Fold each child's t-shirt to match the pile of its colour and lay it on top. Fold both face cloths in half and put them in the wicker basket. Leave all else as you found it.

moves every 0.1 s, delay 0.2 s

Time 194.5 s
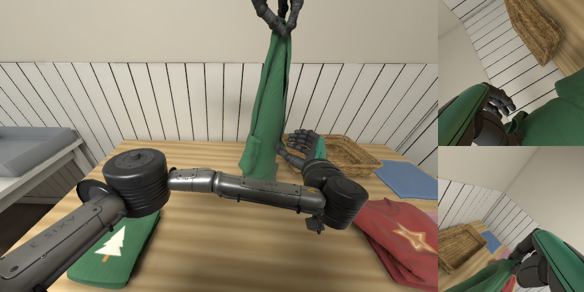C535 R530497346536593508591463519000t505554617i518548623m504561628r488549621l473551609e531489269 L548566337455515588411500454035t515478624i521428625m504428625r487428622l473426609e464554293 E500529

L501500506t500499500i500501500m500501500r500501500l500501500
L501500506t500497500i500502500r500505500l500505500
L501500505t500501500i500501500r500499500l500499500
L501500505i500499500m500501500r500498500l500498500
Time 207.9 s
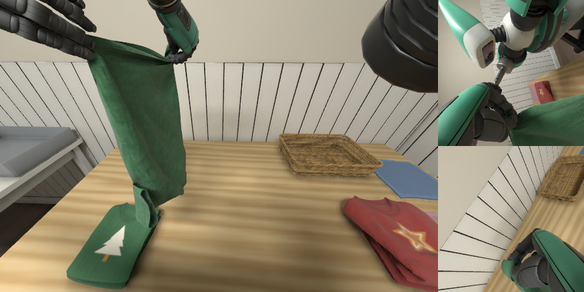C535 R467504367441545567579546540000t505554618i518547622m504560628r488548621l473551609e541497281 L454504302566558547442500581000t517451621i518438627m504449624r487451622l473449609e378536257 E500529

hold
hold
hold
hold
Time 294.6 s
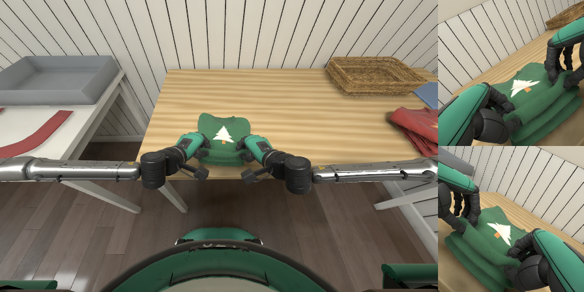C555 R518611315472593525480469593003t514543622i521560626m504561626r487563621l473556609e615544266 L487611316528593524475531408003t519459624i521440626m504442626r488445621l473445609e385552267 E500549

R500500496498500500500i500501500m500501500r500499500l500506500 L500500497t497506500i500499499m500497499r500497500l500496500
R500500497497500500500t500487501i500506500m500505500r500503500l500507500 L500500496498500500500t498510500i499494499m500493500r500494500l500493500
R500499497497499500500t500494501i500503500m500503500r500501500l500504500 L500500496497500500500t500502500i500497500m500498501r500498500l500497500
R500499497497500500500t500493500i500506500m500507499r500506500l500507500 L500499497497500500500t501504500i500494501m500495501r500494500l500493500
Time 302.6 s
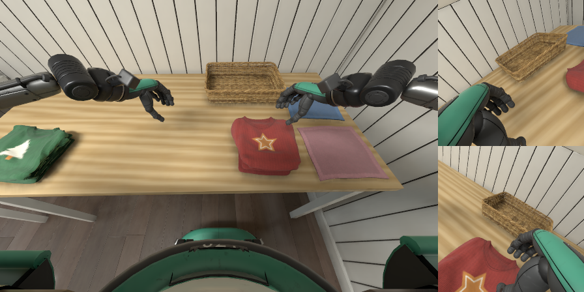C555 R551583336472596507480487597052t514513624i521580625m504580625r487581622l472582610e624532244 L455583338528596506475513404052t515487624i521420626m504420626r488419622l473417610e374534252 E500549

B504456500
B504459500
B503463500
B503467500
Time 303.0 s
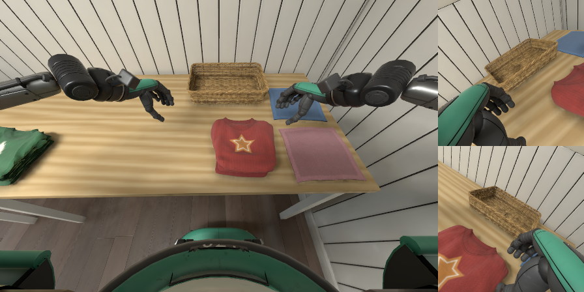C555 R551583336472596507480487597052t514513624i521580625m504580625r487581622l472582610e624532245 L455583338528596506475513404052t515487624i521420626m504420626r488419622l473417610e374534252 E500549

B503471500
B502475500
B502479500
B501483500
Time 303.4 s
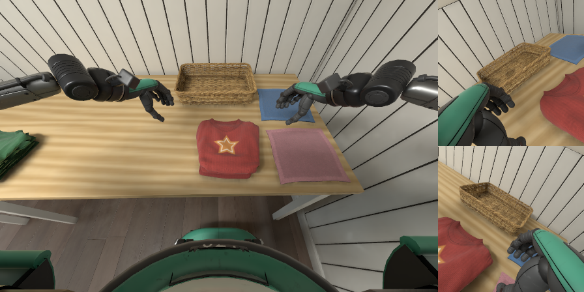C555 R551583336472596507480487597052t514513624i521580625m504580625r487581622l472582610e624532244 L455583338528596506475513404052t515487624i521420626m504420626r488419622l473417610e374534252 E500549

B501488500
B501492500
hold
hold
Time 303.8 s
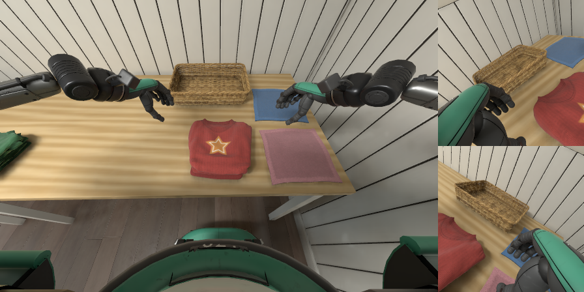C555 R551583336472596507480487597052t514513624i521580625m504580625r487581622l472582610e624532245 L455583338528596506475513404052t515487624i521420626m504420626r488419622l473417610e374534252 E500549

hold
hold
hold
hold
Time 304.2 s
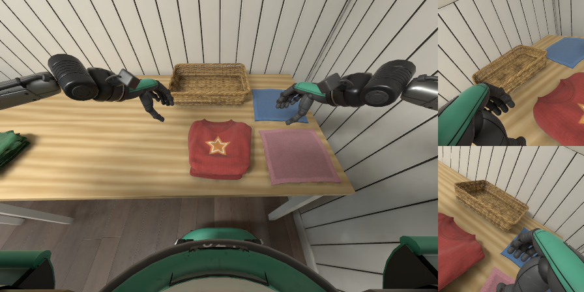C555 R551583336472596507480487597052t514513624i521580625m504580625r487581622l472582610e625532245 L456583338528596506475513404052t515487624i521420626m504420626r488419622l473417610e375534252 E500549

Lt503498500i500497500m500499500
Lt527484499i501485499m500489502r500496500
Lt549462488i503463491m500470501r499484501l498494498
Lt549442470i505448477m501449492r497458492l493482493
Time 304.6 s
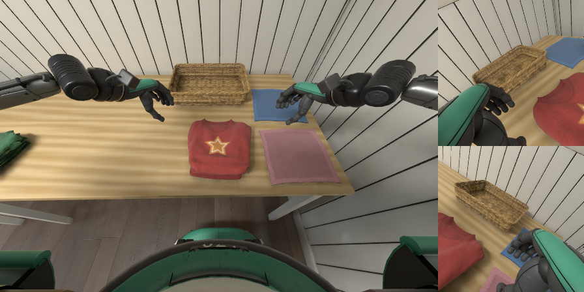C555 R551583336472596507480487597052t514513624i521580625m504580625r487581622l472582610e625532245 L456583338528596506475513404052t523483625i521415626m504417626r488418622l473417610e374534252 E500549

Lt522432456m501446480r496452484l490472486
Lt494444460i502478485m501464481r496462482l491471481
Lt484467476i501491492r498481487l494479483
Lt489487491i501493493m500491492r499490491l497490490
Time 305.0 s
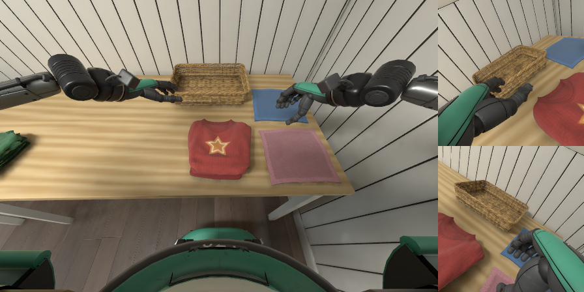C555 R551583336472596507480487597052t514513624i521580625m504580625r487581622l472582610e625532245 L456583338528596506475513404035t570410583i526363604m504357611r484368609l463389596e374534252 E500549

Lt493496499m500494494r499492492l499495495
Rt504502500i500503500m500501500 Lt496499501m500495495
Rt528516499i501516499m500510502r500504500l500501500 Lt497499500
Rt549538488i503537492m500533501r499516501l498507498
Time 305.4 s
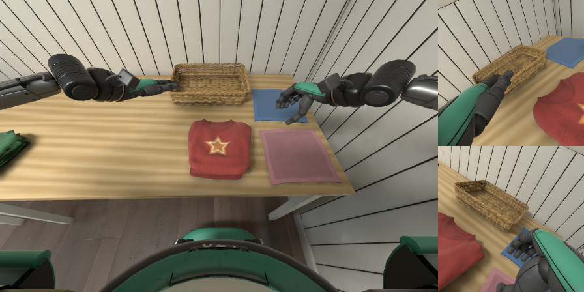C555 R551583336472596507480487597052t515513624i521581625m504580625r487581622l472582610e625532245 L456583338528596506475513404030t556397575i527357597m504348603r482355598l460377585e374534252 E500549

Rt549558470i505552478m500554491r497542492l493522492
Rt522568456m500552482r496548484l490530484
Rt494556460i502522484m500533482r497538482l491529481
Rt484533477i501508492m501514489r498519487l495517487
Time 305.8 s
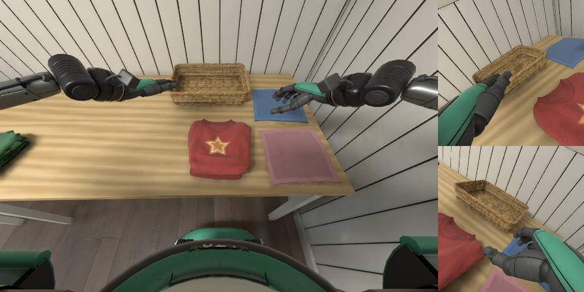C555 R551583336472596507480487597048t573570598i526632608m504633619r485620616l466603602e625532245 L456583338528596506475513404030t555396574i527356597m504347602r482355597l460377585e374534252 E500549

Rt489513491i501507493m501510490r499510491l498508493
Rt493504499r499507493l499504495
R500500500498502502500m500505495l499502497 L500500500498498498500
R499501502495507507500t497501500r500503497l499503497 L500500501494493493500
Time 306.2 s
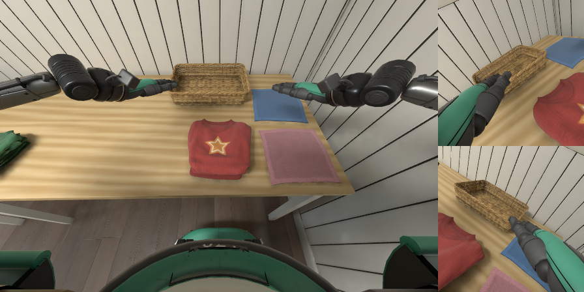C555 R551583336472596507480487597030t558603574i527643598m505651604r483642600l461621588e625532245 L456583338528596506475513404030t555396574i527356597m504347602r482355597l460377585e374534252 E500549

R498501503492510511500l499502497 L500501501492490489500
R497501504491511512500l499502497 L501502501491488487500
R497501504491511512500l500500499 L501501501490488487500
R496501504491511512500 L501501501490489487500
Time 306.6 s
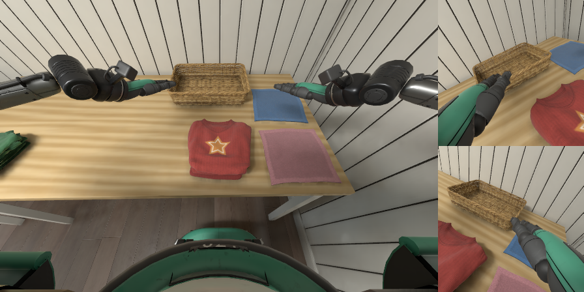C555 R549583337460592502494495600030t555604574i527644597m505653602r483645597l460623585e624532246 L456583338541591501489505401030t555396574i527356597m504347602r482355597l460377585e374535252 E500549

R496502505491512512500 L502501502491489488500
R495502505490512512500 L502502502491488488500
R494502505490511513500 L503502501491488488500
R494502505491511512500 L503502501490488487500
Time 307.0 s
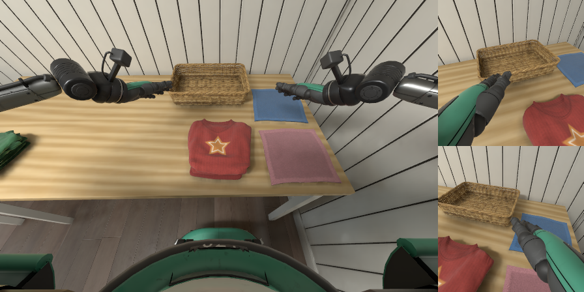C555 R547584338444583498511510599030t555604574i527644597m505653602r483645597l460623585e624532248 L458584339558582497506491401030t555396574i527356597m504347602r482355597l460377585e374536252 E500549

R494503505491511512500 L503502501490488487500
R494503505491511512500 L503503501491489488500
R493502505491511512500 L503503500491489488500
R493503505491512512500 L503503500491488488500
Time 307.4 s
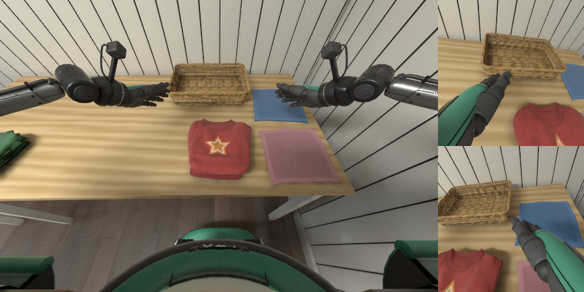C555 R544584341429570498523527593030t555604574i527644597m505653602r483645597l460623585e623532251 L460584339573569497520474405030t555396574i527356597m504347602r482355597l460377585e374537252 E500549

R493503504491512512500 L504503501491488488500
R493503504491511512500 L504503500490489487500
R494503504491511512500 L504503500490489487500
R494503504491511512500e498498505 L504504500491488488500
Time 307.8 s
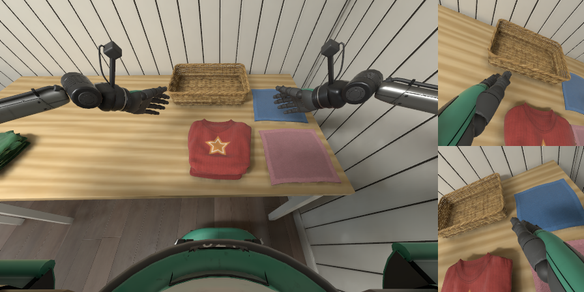C555 R540585343417556502532544584030t555604574i527644597m505653602r483645597l460623585e622533254 L462585339584554502530456415030t555396574i527356597m504347602r482355597l460377585e374538252 E500549

R493504503491511512500 L504504500491488488500
R493504502491511512500 L504503500491489487500
R494505501491512512500 L504504499490489488500
R494504501491512512500 L504504499490488488500
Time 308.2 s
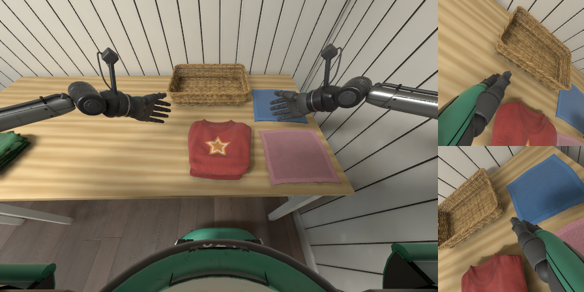C555 R537587345409541510536561570030t555604574i527644597m505653602r483645597l460623585e621533256 L464587340592538511533439428030t555396574i527356597m504347602r482355597l460377585e374539251 E500549

R494504500491511512500 L504504499491488488500
R495504500491511512500 L503504499491488488500
R495505499493509510500 L503505499493491490500
R496507498496504506500 L503507499496496494500
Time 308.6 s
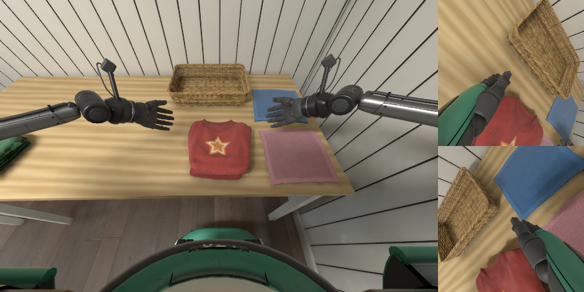C555 R534588346406526522534576555030t555604574i527644597m505653602r483645597l460623585e621535257 L465588340594523523532424444030t555396574i527356597m504347602r482355597l460377585e374541251 E500549

R496509498 L503508498
R497513497 L502511496500500499500
R497515496500500501500 L502514495
R498516496 L503515494e501500503
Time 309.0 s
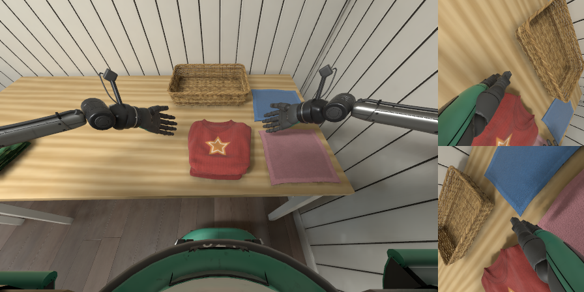C555 R532592345406522524532580551030t555604574i527644597m505653602r483645597l460623585e620536258 L467591339595518526530420448030t555396574i527356597m504347602r482355597l460377585e375542251 E500549

R498516496e498502504 L503515494500500499500e501501503
R497515496500500501500 L503513495
R496512496 L503511496500500499500
R496510496500500501500 L503508497
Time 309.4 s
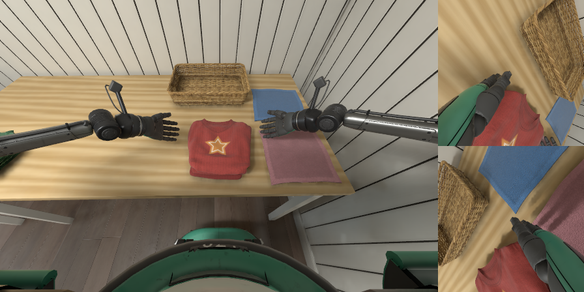C555 R531599343405520525530581551030t555604574i527644597m505653602r483645597l460623585e619537259 L468597337595517526529420448030t555396574i527356597m504347602r482355597l460377585e375543252 E500549

R496506498 L504505498
R495502499500500501500 L505502499
R492499500 L506500500
R489499499500500501500 L507499500
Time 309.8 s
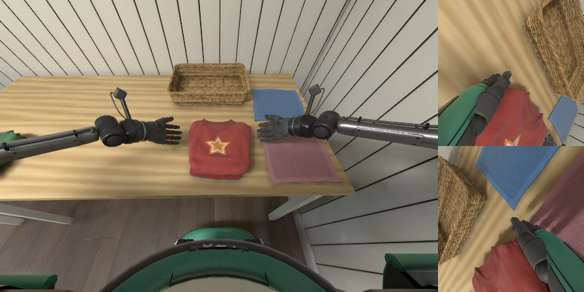C555 R529601342405519525529581551030t555604574i527644597m505653602r483645597l460623585e619539260 L470600336595516526528419448030t555396574i527356597m504347602r482355597l460377585e375544253 E500549

R488498499 L509499501
R488497499500500501500 L510499501
R487498499 L510499500
R486498499500500501500 L510499500
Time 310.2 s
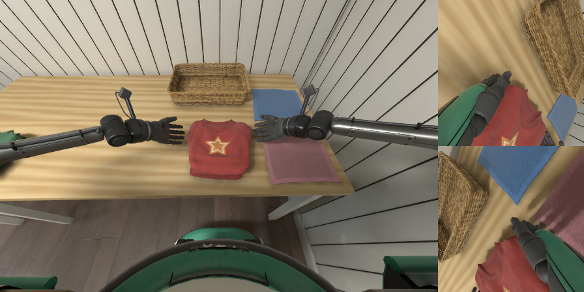C555 R525601342405518525528581551030t555604574i527644597m505653602r483645597l460623585e618540262 L473600336595516526528419448030t555396574i527356597m504347602r482355597l460377585e377545255 E500549

R487497499 L510499501
R489497499500500501500e496500506 L509499501
R490497499 L508499500
R491497500 L508498500
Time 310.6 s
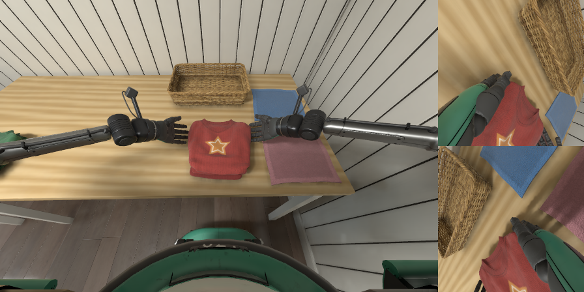C555 R519600342405517525527582551030t555604574i527644597m505653602r483645597l460623585e616541265 L478600337595516526528419448030t555396574i527356597m504347602r482355597l460377585e378547258 E500549

R492497499499500499500 L508497500500500501500
R492495499500500498500 L508496500500500502500
R492495499 L507496500
R492494499500500499500 L507495500500500501500
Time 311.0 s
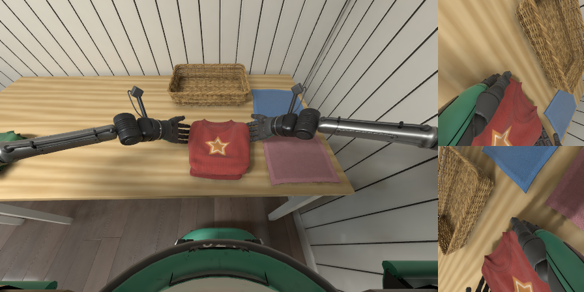C555 R515599342405518525529581551030t555604574i527644597m505654602r483645597l460623585e615542267 L481599337595518526529420448030t555396574i527356597m504347602r482355597l460377585e379548260 E500549

R492494499500500499500r500500501 L508494500500500502500
R492493499500500499500 L508493500
R492494499500500499500 L508493500500500501500r501502503
R491494499500499499500m499496505r500497504e498504503 L509494500m500503503r501504504
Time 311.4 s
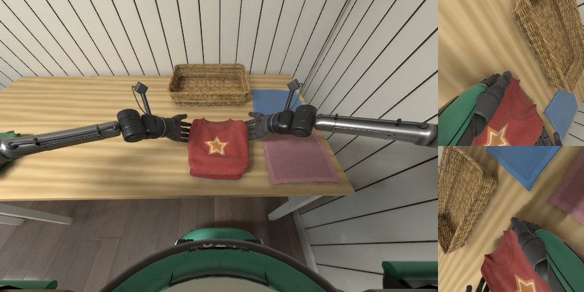C555 R513597341406521525531581550031t555604574i527644597m505656598r483648595l460623585e614542268 L483597337594521527532421448031t555396574i527356597m505345599r482352594l460377585e380548262 E500549

R491494499r500496504 L509495500500501500500m500504504r501505506
R492495499500499500500m499495506 L509495500m499505506r501506507
R492495499m499494507r499495505l500499501 L508495499501502499500m499506507r500507508
Rm499493508 Lm499506508r500508509
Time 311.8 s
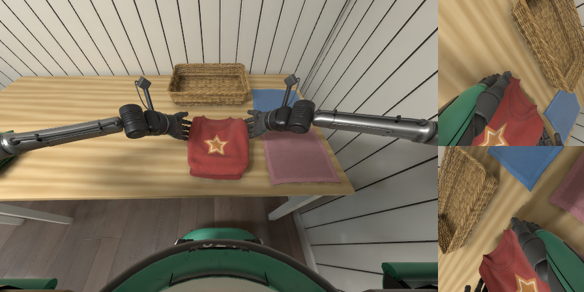C555 R511595342407525526535579550032t555604574i527644597m505657597r483648593l460623584e613542269 L485595337593524527535422449031t555396574i527356597m505343597r482351593l460377585e381548264 E500549

Rm499493509 Lm499507509r501509510l499501501
Rm499492509r499496505 Lm499508509r501509510
Rm499491510r499495506 L507498499500501496500m499508509r501509510
Lm499508509r501509510
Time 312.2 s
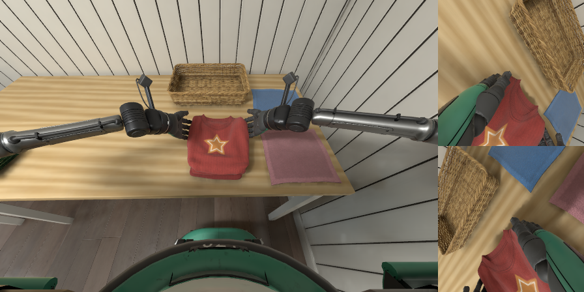C555 R511595342407526526536579550032t555604574i527644597m505657597r482648593l460623584e613542269 L485595337593526527537423448031t555396574i527356597m505344599r482353594l460377585e382548264 E500549

Rm499491511r500494507l500499502 Lm499508509r501509510
Rm499490511r500494508 Lm499509509r501510511l501500500
Rm499489512r500493508l501499502 Lm499509509
Rm499488513r500492510 Lm498509509r501510511
Rm499488513r500490511 Lm498508509r501510511
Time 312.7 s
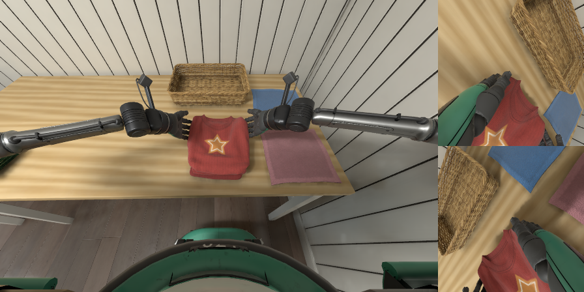C555 R511595342407526527537578550032t555604574i527644597m505656598r482648594l460623585e613542269 L485595338592526528537423449030t555396574i527356597m505346601r482354596l460377585e382548264 E500549

Rm499488513r500490511
Rm498487513l500501500 L507498498m498509510r501511511
R494500498500498506500m498487513r500490511 L506499498
R496501498m498487513r500489511 L504501498500503494500
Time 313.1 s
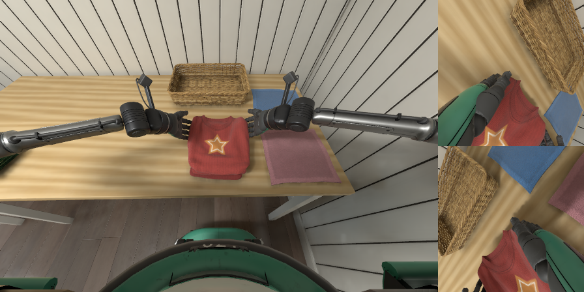C555 R512595342407527527537578550031t555604574i527644597m505655600r482647596l460623586e613542269 L485595338592526528538423449030t555396574i527356597m505346601r482354596l460377585e382548264 E500549

R498502498500498507500m498487513l499501498 L503503498500503493500r502511511
R499503498l499501498 L501503498
R500504498500498506500l500501499 L500503498501502494500r502510509
R502504499500498506500l500502498 L499504498501502494500m498507506
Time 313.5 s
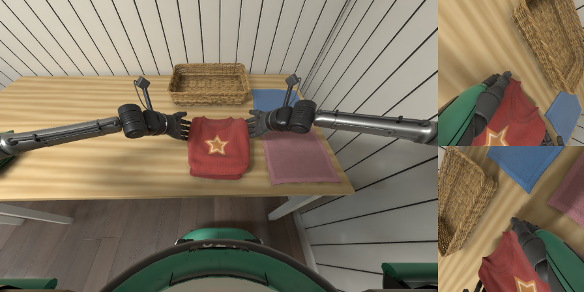C555 R513596342407524527535579550029t555604574i527644597m504651604r482643600l460622587e614543268 L483596337593524528536422449029t555396574i527356597m504348604r482357599l460377585e381548262 E500549

R503504499500498506500m499492508 L498504498500502494500m498505505
R503504499r500495504l500502498 L498503499500502494500m498503503r502505505
R504504499500499504500m499493506r500497503l500501498 L497503499m498501501r502503503
R505503499500499504500m499494505r500499501 L496503499m499500500r502502502
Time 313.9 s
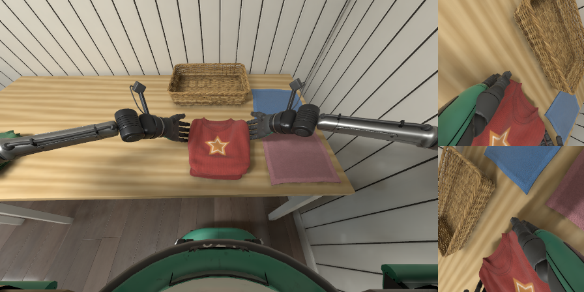C555 R516598342406521526531580551027t555604574i527644597m504648608r482639604l460623585e615543266 L481598337594520527532421448027t555396574i527356597m504351607r482360602l461377585e379548260 E500549

R506503500m499496503r500501500 L494503499500500497500m499499499r501501501
R507503500m499498501r500506494l500501499 L494503499m500498498r501499499
R506502500500500502500m500501499r500506493 L494503499m501496496r500498498
R505502500m501508492r500505494 L495502499m501496496r499495495
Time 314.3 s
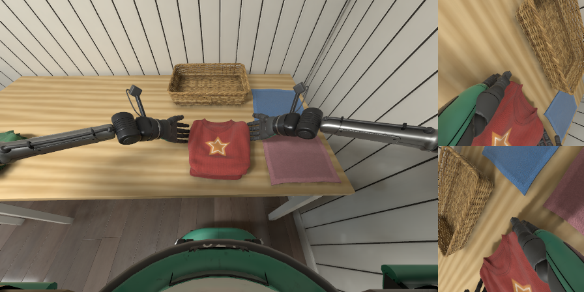C555 R518599342405518525528581551025t555604574i527644597m503643612r482640603l461622586e616543264 L479599337595517527529420448028t555396574i527356597m503351606r484361603l461377585e378548258 E500549

Rm501509491l499501498 L497501500500500499500m501497497
R502500500m501507493 Lr499497496
L500499500m501500499r499498498
Rl500501499 Le500496502
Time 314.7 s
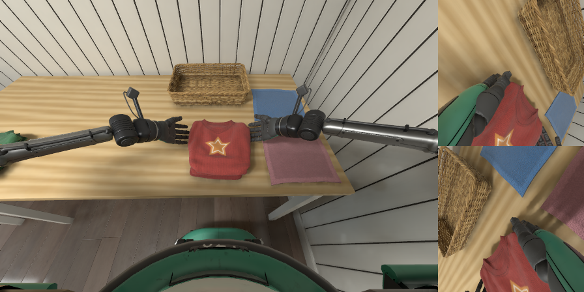C555 R520600342405516525527582551029t555604574i527644597m504652603r482644597l460622586e617543263 L477599337595516527528419448030t555396574i527356597m504346602r483356598l461377585e378548257 E500549

Rm500501499
Rl500502498
R499499500l500502498
R497499500 L503500499500500501500
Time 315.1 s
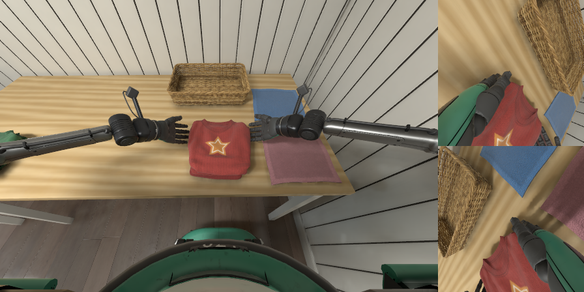C555 R520600342405516525527582551030t555604574i527644597m504653602r482644597l460623585e617543263 L478599337595516527528419448030t555396574i527356597m505347602r482355597l461377585e378547258 E500549

R494499499500500499500 L505499499
R493499499 L507498499500500501500
R494499499500500499500l500499501 L507497499500500501500
R495497499500500498500 L505496500500500502500
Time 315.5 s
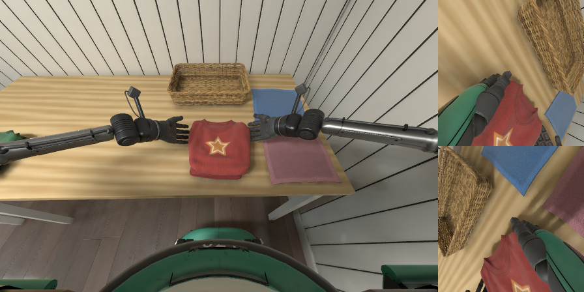C555 R518599342405517525528581551030t555604574i527644597m504654602r482644597l460624584e616544264 L479599336595517527529420448030t555396574i527356597m505347602r482355597l461377585e379547259 E500549

R497495499 L503495500
R498493500500500498500 L502493500500500502500
R499491500 L502492500
R499490500500500498500 L502491500500501502500
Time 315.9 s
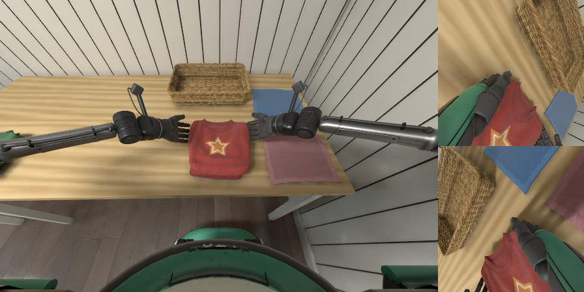C555 R516598341405520525530581551030t555604574i527644597m504654602r482644597l460623585e616543265 L481597336594519527531420448030t555396574i527356597m505347602r482355597l461377585e379547260 E500549

R499491500 L501491500
R498493500500500499500 L501493500500500501500
R497495500500500498500 L502495500500500502500
R496496499e498495504 L505497500500500502500
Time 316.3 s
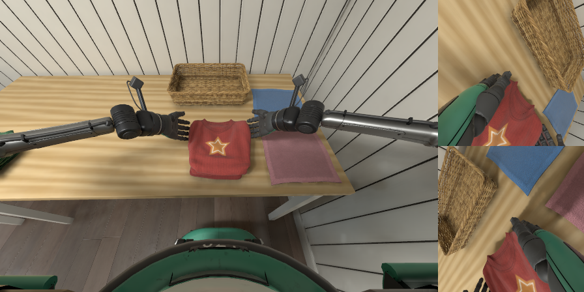C555 R516594341406522525532580551030t555604574i527644597m504654602r482644597l460623585e616542265 L481594336594522526533421448030t555396574i527356597m505347602r482355597l461377585e379546260 E500549

R495498499500500498500 L506499501500500502500
R493499500500500497500 L507499501500500502500
R492500500 L507499500500500502500
R492500499500500498500 L507499500500500502500
